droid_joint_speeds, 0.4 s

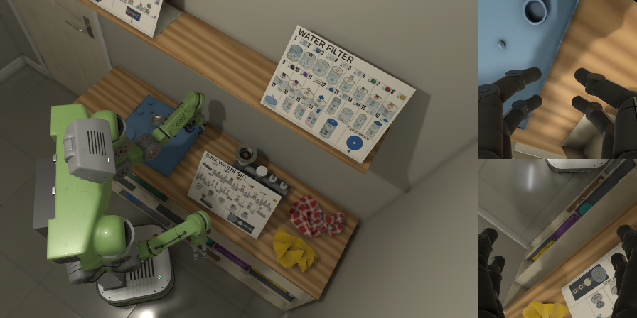R joints -11 -54 94 78 105 164 27, 362 -140 202, 0 0 -100, 0 100 0, 126, tips 18 -74 147, 18 74 147, -18 74 147, -18 -74 147. L joints 36 -7 68 50 124 144 -112, 440 456 149, 0 0 -100, 94 -33 0, 36, tips 18 26 147, 18 -26 147, -18 -26 147, -18 26 147. Torso joints 778. Base. Camera 274 -549 1775, 19 43 -88, 97 -20 12

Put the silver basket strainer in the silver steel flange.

[0.00, 0.00, 0.00, 0.00, 0.00, 0.00, 0.00, 0.00, 0.000, 0.000, 0.000, 0.000, 0.000, 0.000, 0.000, 0.000, 0.000, 0.000, 0.000, 0.000, 0.53, -0.19, -0.10, 0.16, 0.22, -0.30, -0.29, 0.72, 0.000, 0.000, 0.000, 0.000, 0.000, 0.000, 0.000, 0.000, 0.000, 0.000, 0.000, 0.000, 0.000, 0.000, 0.000, 0.000]
